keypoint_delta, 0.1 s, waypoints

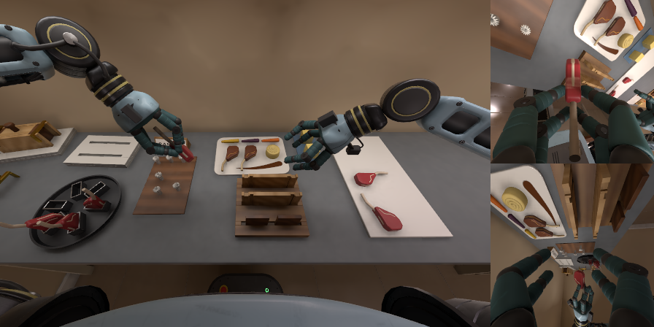R 125 312 286, -69 72 13, -14 4 -99, 59, tips 19 -38 131, 19 37 131, -19 38 131, -19 -38 131. L -168 283 273, 49 86 -13, 76 -36 53, 16, tips 19 17 130, 19 -15 130, -19 -6 131, -19 4 131. Base. Head 0 52. Camera 530, 0 79 62, 100 0 0

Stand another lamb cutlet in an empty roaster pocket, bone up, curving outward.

R552503512532526498533526489t500499500i500501500m500500500r500499500 L423504511466519496501496497t500491497i500514494m500517492r500483491 B500500500 E501500
